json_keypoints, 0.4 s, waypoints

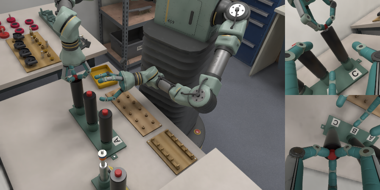R 563 -195 213, 0 0 -100, 41 91 0, 15, tips 0 -16 132, 13 7 132, -13 8 132. L 486 -137 155, 83 -56 0, -56 -83 0, 99, tips 0 57 147, 50 -29 147, -50 -29 146. Base. Camera 1047 434 871, -61 -39 -69, -59 81 7
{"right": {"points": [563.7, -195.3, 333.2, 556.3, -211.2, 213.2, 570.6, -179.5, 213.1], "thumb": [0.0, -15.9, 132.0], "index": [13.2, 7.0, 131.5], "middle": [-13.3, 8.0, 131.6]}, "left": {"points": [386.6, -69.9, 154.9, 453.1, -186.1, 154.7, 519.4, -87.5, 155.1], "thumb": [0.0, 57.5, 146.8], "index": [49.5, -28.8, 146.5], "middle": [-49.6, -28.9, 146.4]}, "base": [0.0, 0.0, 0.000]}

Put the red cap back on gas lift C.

{"right": {"points": [563.5, -195.1, 334.2, 554.3, -215.4, 214.3, 572.5, -174.9, 214.2], "thumb": [0.0, -21.5, 132.5], "index": [17.5, 9.6, 132.0], "middle": [-17.9, 10.8, 132.2]}, "left": {"points": [386.4, -69.9, 154.8, 453.0, -185.9, 154.8, 519.0, -87.8, 155.1], "thumb": [0.0, 57.3, 146.8], "index": [49.7, -28.7, 146.3], "middle": [-49.9, -29.0, 146.3]}}
